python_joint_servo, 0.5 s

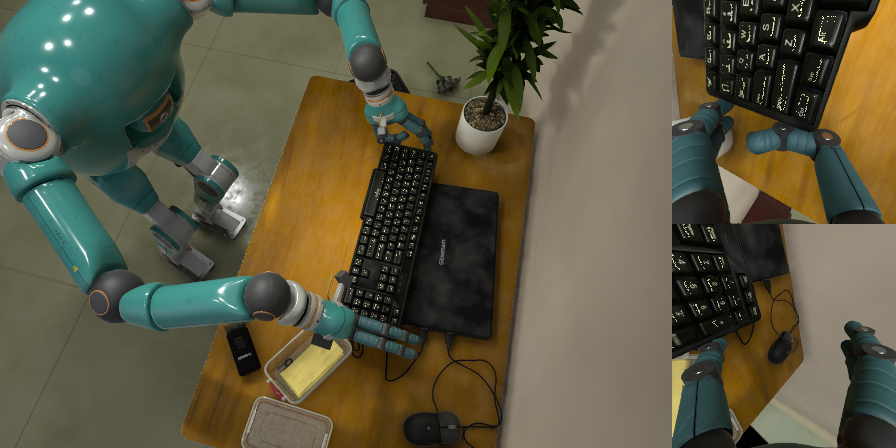R joints 95 45 -28 69 -130 62 -159, 818 -172 146, 74 28 -61, 62 3 78, 126, tips 0 -74 146, 12 74 147, -12 74 147. L joints 85 64 -36 102 62 -91 72, 632 244 62, 41 -1 -91, -83 -41 -37, 28, tips 0 -20 104, 12 -63 147, -12 -66 147. Torso joints 308. Camera 865 -372 1037, -24 35 -91, 85 53 -2
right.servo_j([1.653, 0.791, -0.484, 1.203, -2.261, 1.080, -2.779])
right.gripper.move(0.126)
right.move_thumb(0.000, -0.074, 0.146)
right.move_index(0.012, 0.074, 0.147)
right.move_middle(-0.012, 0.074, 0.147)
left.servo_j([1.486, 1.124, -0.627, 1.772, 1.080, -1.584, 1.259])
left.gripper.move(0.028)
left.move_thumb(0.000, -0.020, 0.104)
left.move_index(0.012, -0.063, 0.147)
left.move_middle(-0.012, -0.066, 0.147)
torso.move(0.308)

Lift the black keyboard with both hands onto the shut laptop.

right.servo_j([1.741, 0.614, -0.630, 0.812, -2.336, 0.520, -2.710])
left.servo_j([1.617, 0.966, -0.691, 1.281, 1.030, -1.426, 0.939])
left.gripper.move(0.013)
left.move_index(0.012, -0.054, 0.149)
